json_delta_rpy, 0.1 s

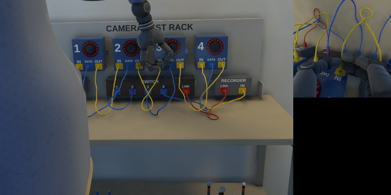R 935 -423 970, 10 -28 -96, 10 96 -27, 2, tips 0 -14 159, 15 9 161, -15 13 161. Camera -501 -284 1294, 95 -5 -30, -6 -100 -3

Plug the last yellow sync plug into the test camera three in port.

{"arm": {"position": {"x": 1.4, "y": 0.0, "z": 0.3}, "grip": 0.00}}
